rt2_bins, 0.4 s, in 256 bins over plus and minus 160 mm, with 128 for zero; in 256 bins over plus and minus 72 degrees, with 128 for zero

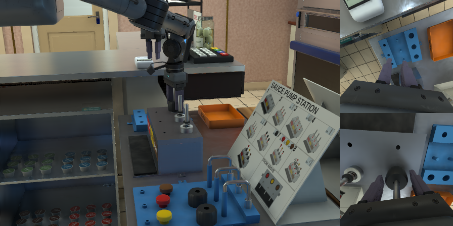R 456 104 143, 0 0 -100, -22 97 0, 66. L 416 384 275, 0 0 -100, 86 -51 0, 26. Base. Camera 217 -1286 561, 15 94 -31, 99 -16 -2

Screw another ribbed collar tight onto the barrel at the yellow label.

0 128 124 146 128 128 177 75 128 128 128 128 128 128 186 128 128 128
